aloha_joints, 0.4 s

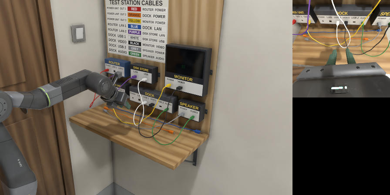R joints 0 3 81 8 50 -12, 558 -37 962, 72 11 -68, 17 -99 2, 30. Torso joints 125. Base. Camera -201 -777 1426, 72 58 -37, 63 -78 0
[-0.007, 0.053, 1.416, 0.141, 0.865, -0.218, 0.27, 0.125, 0.000, 0.000, 0.000]

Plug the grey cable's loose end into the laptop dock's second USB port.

[-0.121, -0.001, 1.551, 0.240, 0.812, -0.350, 0.27, 0.125, 0.000, 0.000, 0.000]
